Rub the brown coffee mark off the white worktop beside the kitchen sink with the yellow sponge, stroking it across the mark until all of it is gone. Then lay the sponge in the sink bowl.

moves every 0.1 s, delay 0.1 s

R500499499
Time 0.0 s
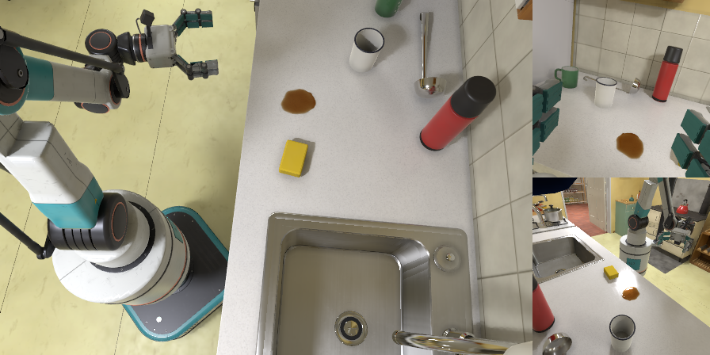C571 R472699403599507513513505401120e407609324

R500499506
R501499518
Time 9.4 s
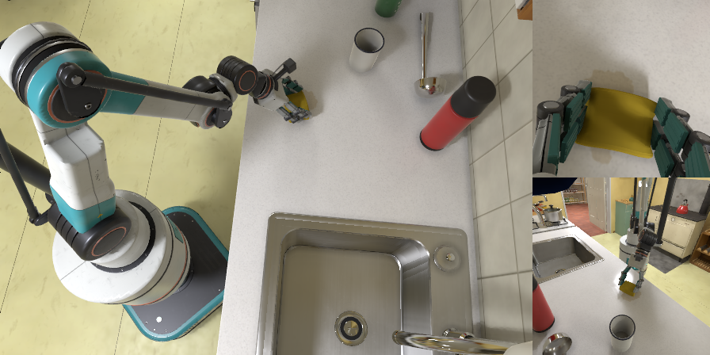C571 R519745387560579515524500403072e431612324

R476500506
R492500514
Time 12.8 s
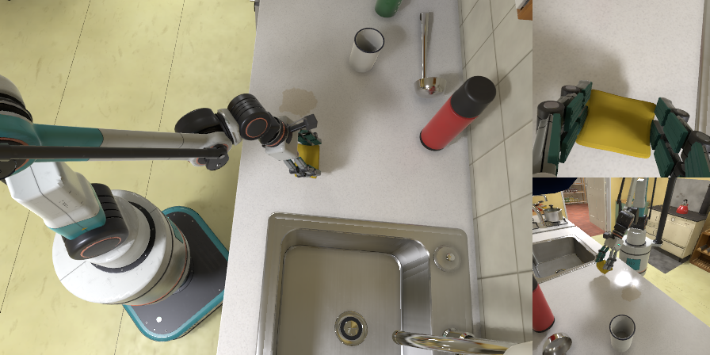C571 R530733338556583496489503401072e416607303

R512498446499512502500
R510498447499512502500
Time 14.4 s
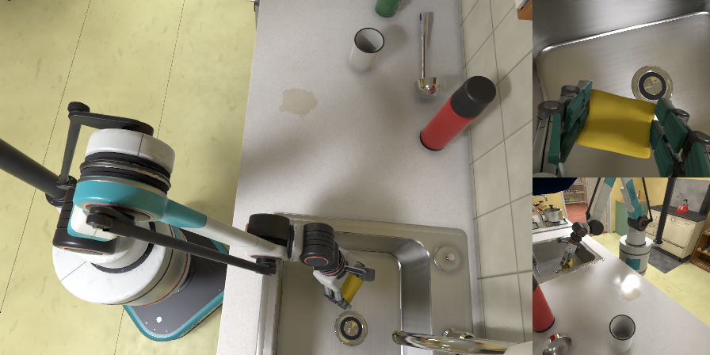C571 R554764265541587471442500418072e462622291

R508546491
R506537493
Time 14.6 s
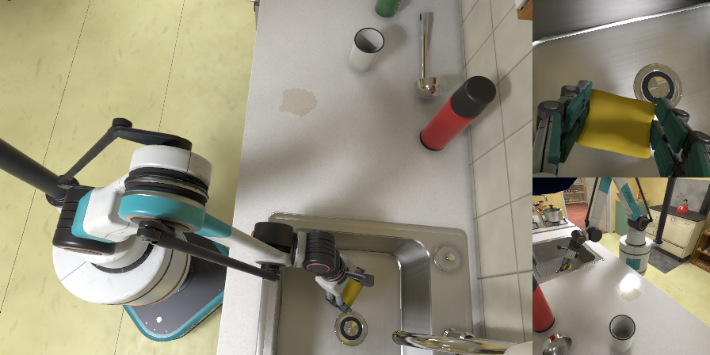C571 R556775262541586471442500418072e472630289

R503528496
R500521499
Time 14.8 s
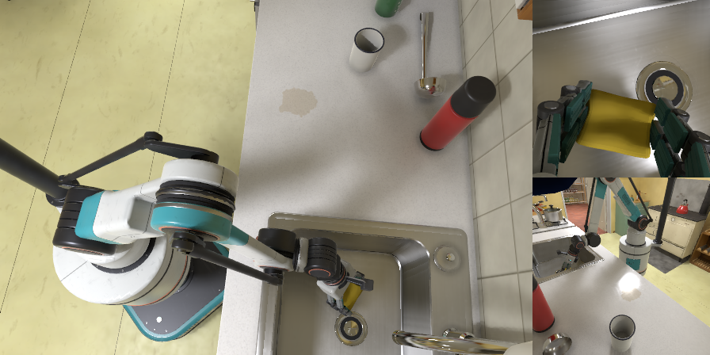C571 R557782261541586471442500418072e478635287

R500517500
R499509500
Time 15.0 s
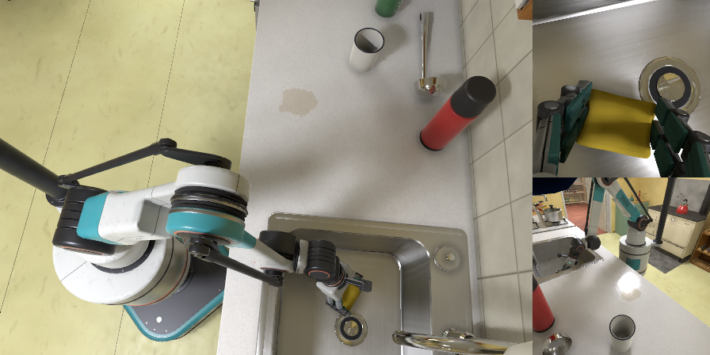C571 R557787261541587471442500418072e481639287

hold
hold
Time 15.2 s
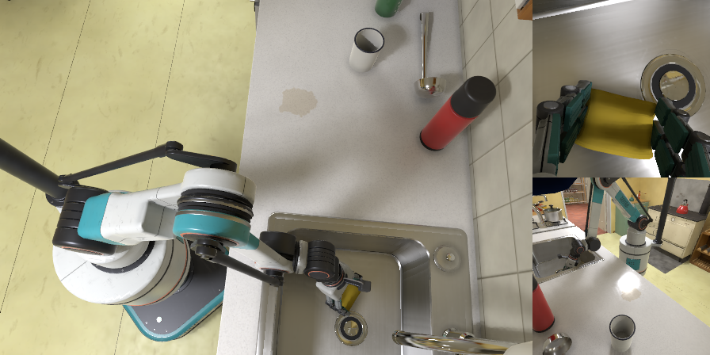C571 R557787261541587471442500418072e482639287

hold
R500499500500500500540
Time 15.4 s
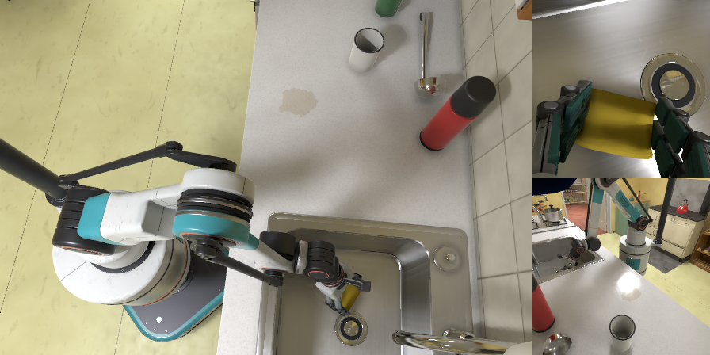C571 R557787261541587471442500418072e482639287

R500499500500500500540
R499498500500500500540
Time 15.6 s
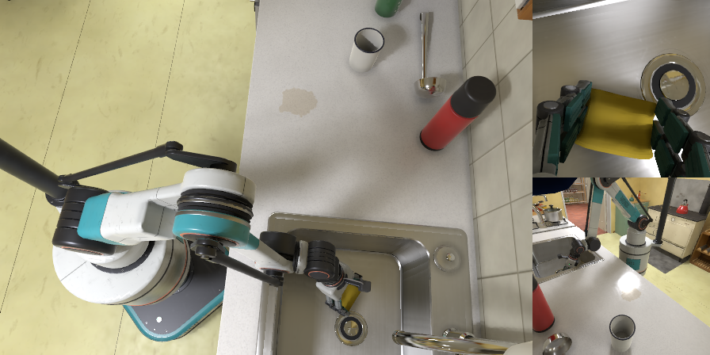C571 R557787261541587471442500418074e482639287

R499498500500500500540
R499498500500500500530
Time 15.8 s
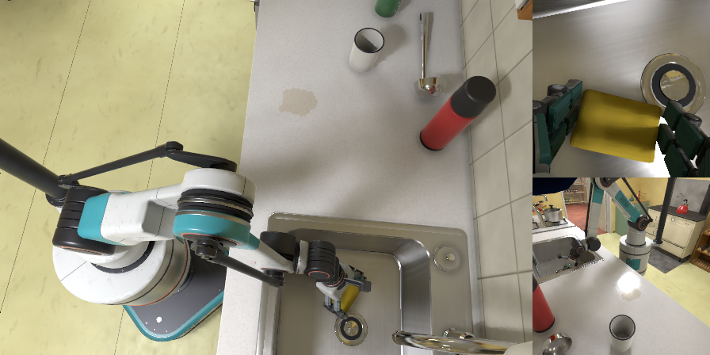C571 R557787261541587471442500418112e482639287

hold
R499497500
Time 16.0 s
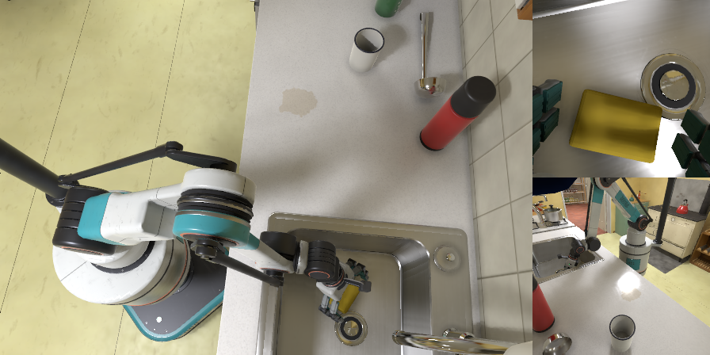C571 R557787261541587471442500418120e482639287

R499489500
R499479501
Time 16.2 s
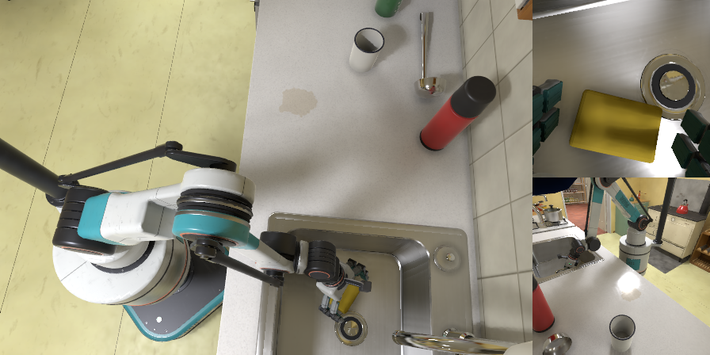C571 R557786261540587471442500418120e480638287

R497470502
R494463504
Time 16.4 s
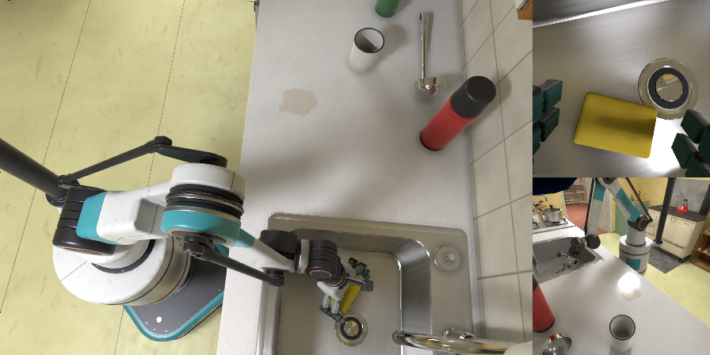C571 R557779262540587471442500418120e476633288

R491458507
R488456510
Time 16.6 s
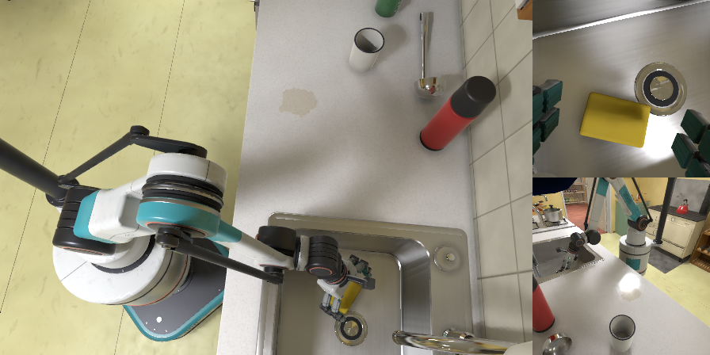C571 R555770263540587471442500418120e468626290

R487455512
R487454512
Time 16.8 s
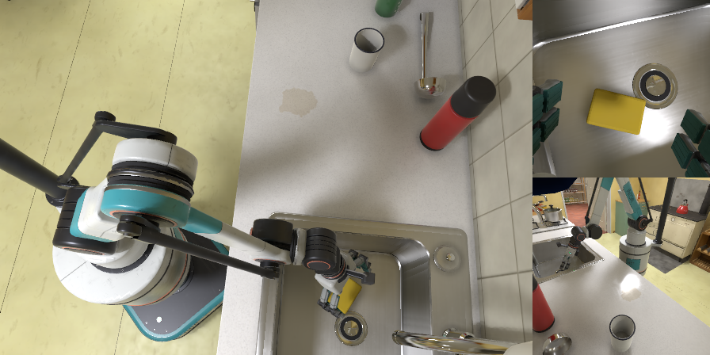C571 R553760266540587472442500418120e458620292

R487455511
R487458510
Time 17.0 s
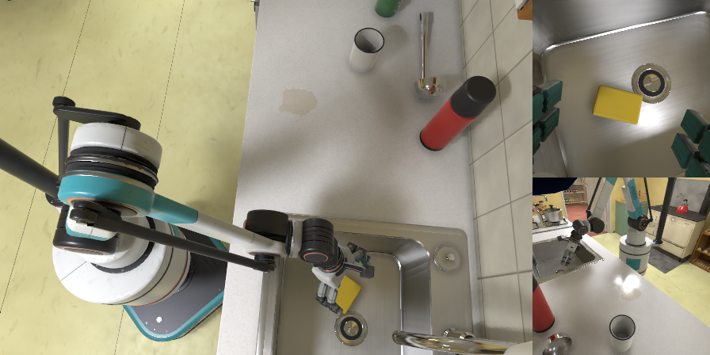C571 R550750268540587472442500418120e447614294

R490467508
R493478506
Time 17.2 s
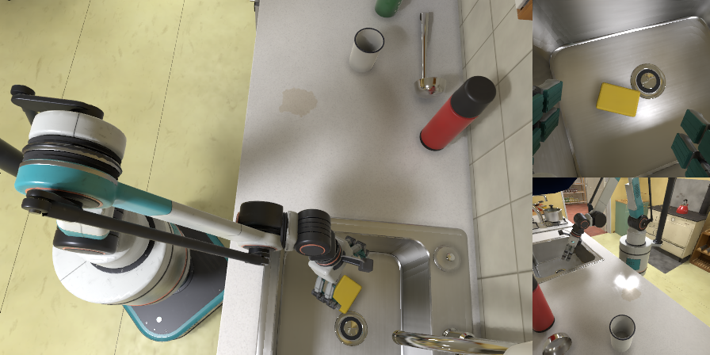C571 R547743270540587471442500418120e439611295

R497489503
R498496501
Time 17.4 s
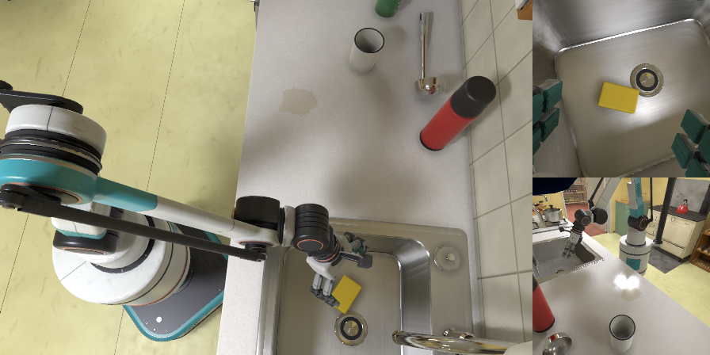C571 R547740271540587471442500418120e436610296

R499498500
hold
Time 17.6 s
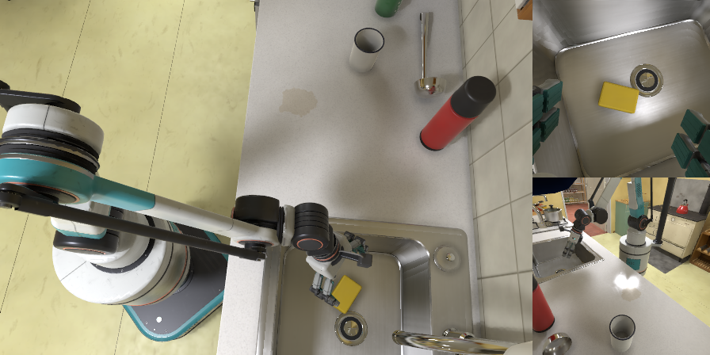C571 R547740271540587471442500418120e436610296

hold
hold
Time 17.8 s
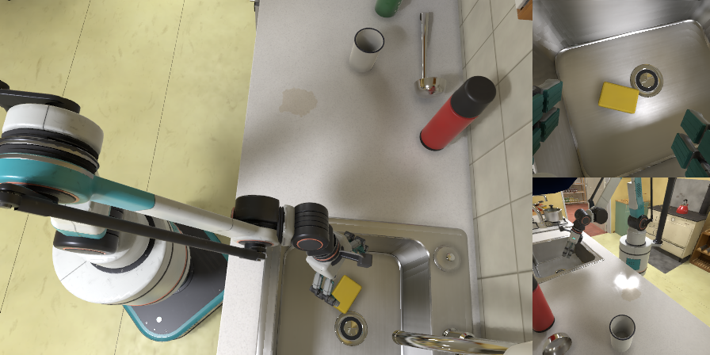C571 R547740271541587471442500418120e436610296

hold
R498498501
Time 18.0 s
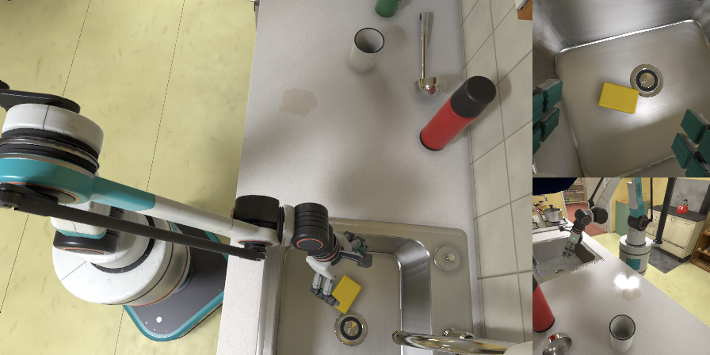C571 R547740271541587471442500418120e436610296

hold
hold
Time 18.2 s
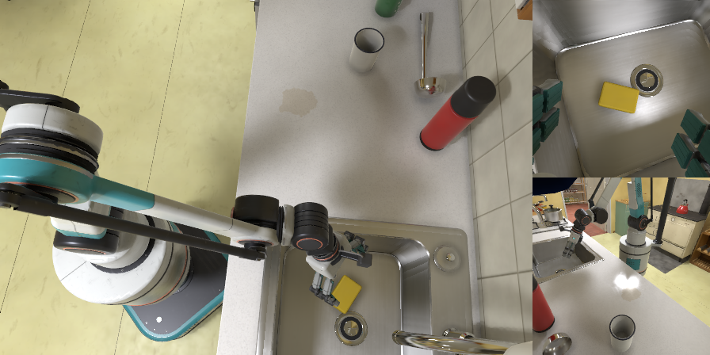C571 R547740271541587471442500418120e436610296

hold
hold
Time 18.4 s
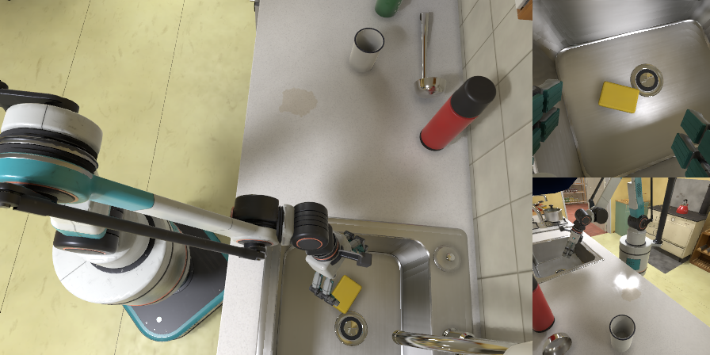C571 R547740271541587471442500418120e436610296

hold
hold
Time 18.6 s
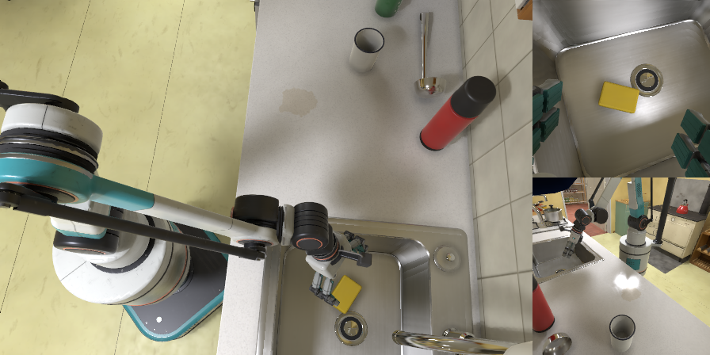C571 R547740271541587471442500418120e436610296

hold
hold
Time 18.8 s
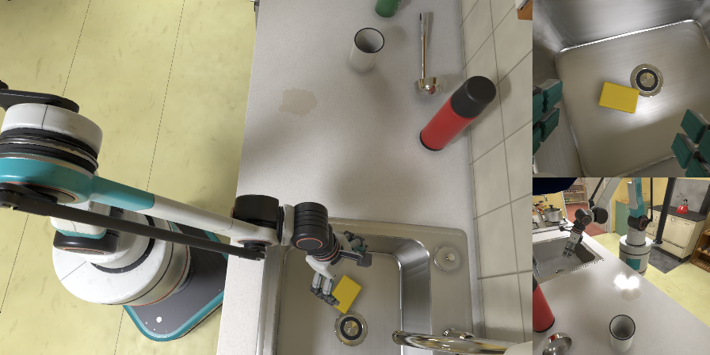C571 R547740271541587471442500418120e436610296

hold
hold
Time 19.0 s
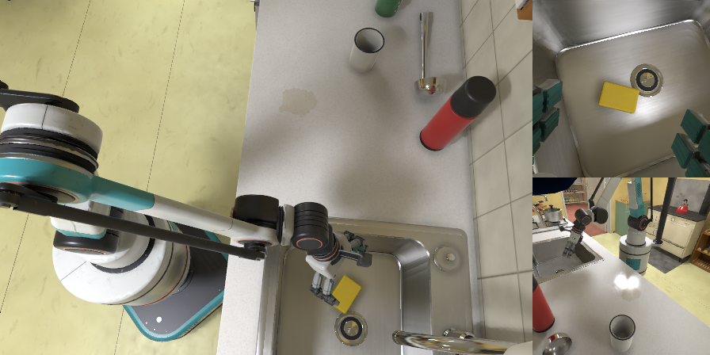C571 R547740271541587471442500418120e436610296

hold
hold
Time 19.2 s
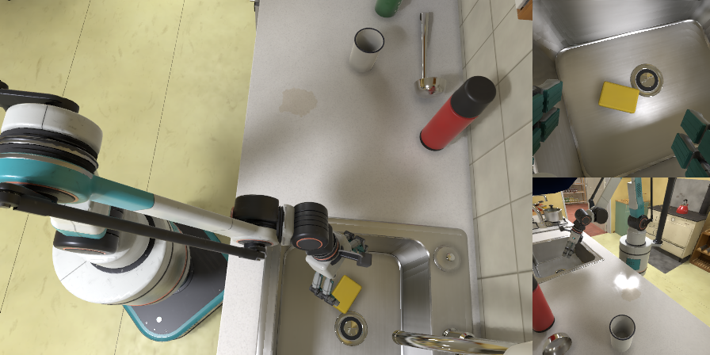C571 R547740271541587471442500418120e436610296

hold
hold
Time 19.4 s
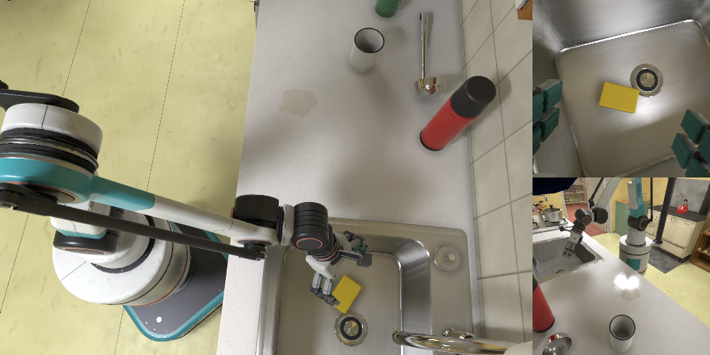C571 R547740271541587471442500418120e436610296

hold
hold
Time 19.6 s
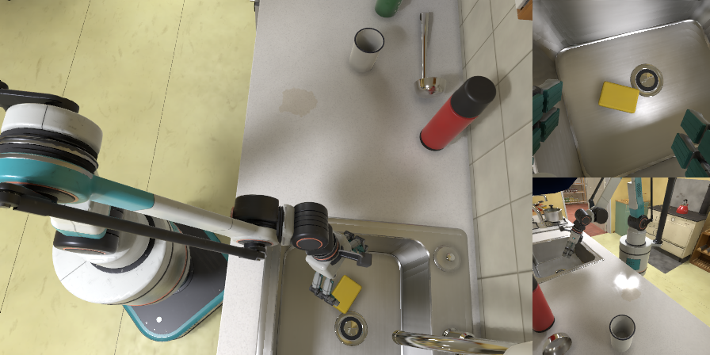C571 R547740271541587471442500418120e436610296

done
